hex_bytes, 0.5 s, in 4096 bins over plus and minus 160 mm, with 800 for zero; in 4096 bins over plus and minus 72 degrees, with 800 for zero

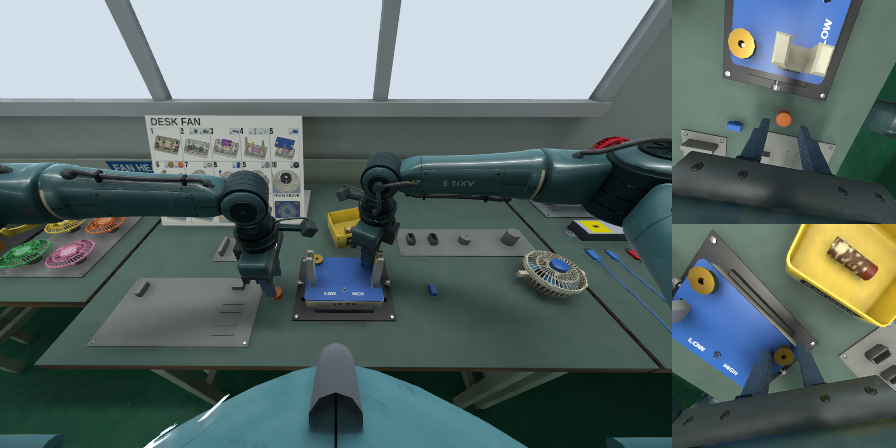R 77 393 325, 1 100 0, 51 -1 86, 34. L -129 394 264, 0 100 0, -1 0 -100, 39. Base. Head 0 42. Camera 449, 0 67 74, 100 0 0

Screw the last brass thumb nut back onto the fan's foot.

800800800801802D31D93800800800800800800A4B800800800800800
